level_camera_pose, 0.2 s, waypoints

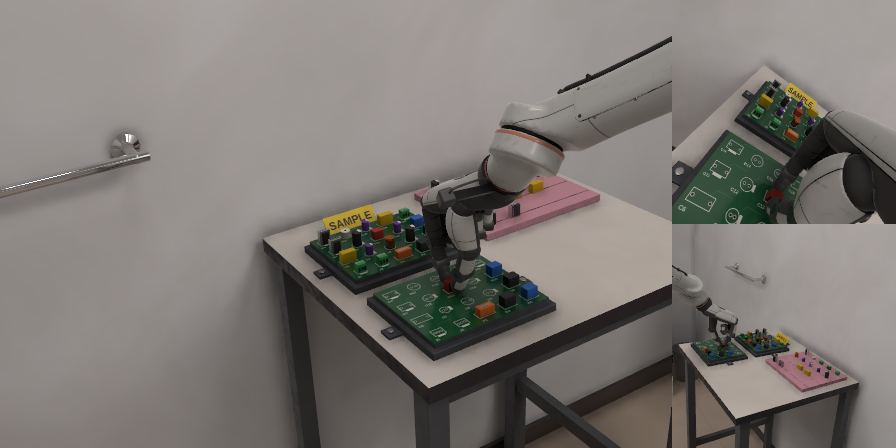R 123 608 1040, -3 100 4, -44 -5 90, 1, tips 21 51 176, 23 81 179, 9 64 89, -14 61 80, -31 59 72. Base. Camera 654, -4 44 90, 100 8 0
R531652510497600504456495590001t500500500i500500500m500500500r500500500l500500500 B500500500

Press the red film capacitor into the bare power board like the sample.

R531652510497600504456495590003t500500499i499503499l501500500
